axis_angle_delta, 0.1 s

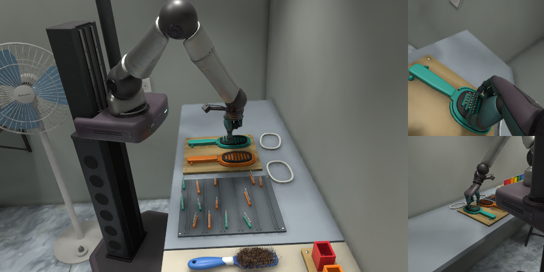R 386 166 35, 0 0 -100, -27 96 0, 28, tips 15 17 124, 14 76 125, 7 44 66, -9 41 59, -22 40 53. Base. Camera 604 -876 647, -26 83 -49, 96 27 -6

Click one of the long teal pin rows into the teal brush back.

position: 0.0 -0.1 0.8; rotation: -0.27 -0.41 -0.87 0.1; gripper: 2.9; thumb: 0.0 -0.1 0.0; index: 0.0 0.1 0.0; middle: 0.0 -0.1 0.0; ring: 0.0 0.0 0.0; little: 0.1 0.0 0.0
base: 0.0 0.0 0.0
